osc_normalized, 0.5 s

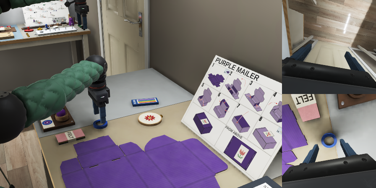R 632 -380 46, 0 0 -100, 0 100 0, 70. L 810 415 233, 0 0 -100, 0 100 0, 110. Base. Camera 321 -1417 647, 39 81 -43, 90 -44 -1

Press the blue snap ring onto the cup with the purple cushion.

[-0.005, 0.001, -0.173, 0.000, 0.000, 0.000, -0.28, 0.000, 0.000, 0.000, 0.000, 0.000, 0.000, -1.00, 0.000, 0.000, 0.000]
